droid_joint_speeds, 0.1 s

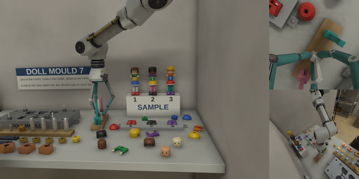R joints 47 69 -84 111 61 -65 -29, 430 -381 49, 0 1 -100, 22 97 1, 17, tips 0 -13 199, 13 7 200, -14 8 199. Torso joints 531. Base. Camera -541 -339 344, 96 -20 -20, -21 -98 -3

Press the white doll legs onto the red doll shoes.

[0.00, 0.00, 0.00, 0.00, 0.00, 0.00, 0.00, 1.00, 0.000, 0.000, 0.000, 0.000, 0.000, 0.000, 0.000, 0.000, 0.000, 0.000, 0.000, 0.000, 0.00]
